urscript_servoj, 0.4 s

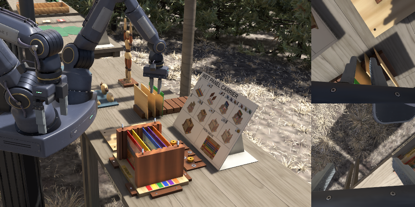R joints -15 -17 -28 115 -28 76 -7, 269 -371 1141, 0 0 -100, 0 100 0, 110. L joints -18 32 -56 114 15 37 48, 366 372 956, 0 0 -100, -100 -1 0, 24. Torso joints 591. Base. Camera 800 -1221 1629, -24 88 -41, 96 27 2
servoj([-0.2576, -0.2884, -0.4927, 2.0116, -0.4911, 1.3333, -0.1178]) # right
rq_move(0) # right
servoj([-0.3186, 0.5575, -0.9849, 1.9977, 0.2687, 0.6389, 0.8372]) # left
rq_move(199) # left
set_torso([0.591])
set_base([0.000, 0.000, 0.0000])

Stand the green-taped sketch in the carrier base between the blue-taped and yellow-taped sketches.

servoj([-0.0935, 0.6392, -1.0655, 1.8175, 0.4534, 0.7518, 1.0894]) # left
set_base([0.000, 0.000, -0.0003])
